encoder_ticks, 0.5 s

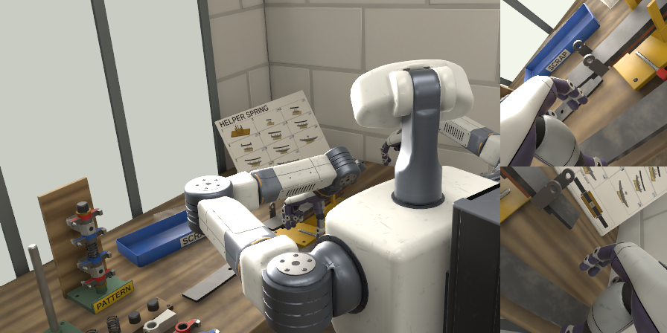R joints 62 65 -46 64 76 -60 -30, 643 -584 908, 10 -24 -97, 95 30 3, 76, tips 15 1 124, 24 92 125, 6 92 125, -10 40 66, -21 39 60. L joints 91 -3 -92 94 55 -105 101, 498 -102 914, 0 12 -99, -98 -20 -3, 76, tips 15 -1 125, 24 -92 125, 6 -93 125, -10 -40 66, -21 -39 59. Torso joints 608. Base. Camera -497 611 1598, 80 -46 -38, -53 -84 -9
2751,2785,1520,2780,2909,1370,1711,76,15,1,124,24,92,125,6,92,125,-10,40,66,-21,39,60,3086,2014,1007,3113,2678,850,3202,76,15,-1,125,24,-92,125,6,-93,125,-10,-40,66,-21,-39,59,608,0,0,2048

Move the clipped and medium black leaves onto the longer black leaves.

2874,2691,1510,2723,2881,1250,1764,76,15,1,124,24,92,125,6,92,125,-10,40,66,-21,39,59,3160,1997,1013,2933,2738,949,3109,76,15,-1,124,24,-93,125,6,-93,125,-10,-40,66,-21,-39,59,609,0,0,2048
